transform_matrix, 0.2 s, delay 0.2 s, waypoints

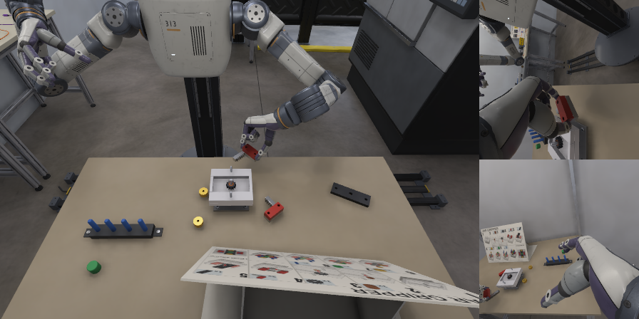R 426 -239 318, 26 74 -62, 96 -27 8, 96, tips 15 -12 123, 24 105 124, 6 106 125, -10 40 67, -22 39 60. L 478 201 91, 34 -37 -86, 74 67 1, 30, tips 15 -15 124, 16 -76 125, 6 -44 66, -10 -40 58, -21 -40 52. Camera 980 152 607, -67 2 -74, 2 100 1
right matrix: 0.108 0.960 0.257 0.426 0.612 -0.268 0.744 -0.239 0.784 0.077 -0.616 0.318; gripper: 0.096; thumb: 0.015 -0.012 0.123; index: 0.024 0.105 0.124; middle: 0.006 0.106 0.125; ring: -0.010 0.040 0.067; little: -0.022 0.039 0.060
left matrix: -0.575 0.745 0.339 0.478 0.647 0.667 -0.370 0.201 -0.502 0.007 -0.865 0.091; gripper: 0.030; thumb: 0.015 -0.015 0.124; index: 0.016 -0.076 0.125; middle: 0.006 -0.044 0.066; ring: -0.010 -0.040 0.058; little: -0.021 -0.040 0.052

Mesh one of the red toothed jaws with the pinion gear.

right index: 0.023 0.106 0.124; ring: -0.010 0.040 0.066; little: -0.021 0.039 0.059
left matrix: -0.814 0.351 0.463 0.470 0.313 0.936 -0.158 0.190 -0.489 0.016 -0.872 0.121; gripper: 0.015; thumb: 0.016 -0.035 0.121; index: 0.017 -0.057 0.121; middle: 0.006 -0.044 0.063; ring: -0.010 -0.041 0.057
